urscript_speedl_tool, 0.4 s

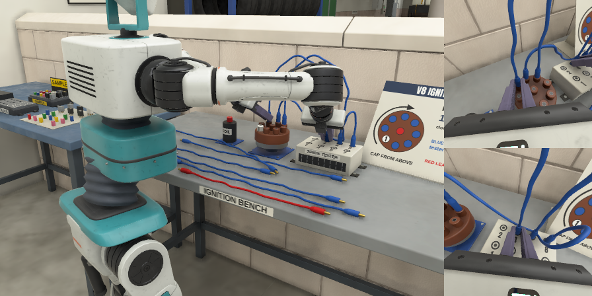R 360 431 1282, 32 66 68, 91 0 -42, 15. L 166 397 1415, 67 58 46, 57 0 -82, 15. Base. Camera 521, 0 34 94, 100 1 0

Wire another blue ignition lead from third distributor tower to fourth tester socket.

speedl(in_tool([0.005, -0.001, -0.002, 0.00, 0.01, 0.00]), a=5) # right
rq_move(196) # right
speedl(in_tool([0.004, 0.000, -0.003, 0.00, 0.02, -0.01]), a=5) # left
rq_move(196) # left
set_base([0.000, 0.000, 0.000])
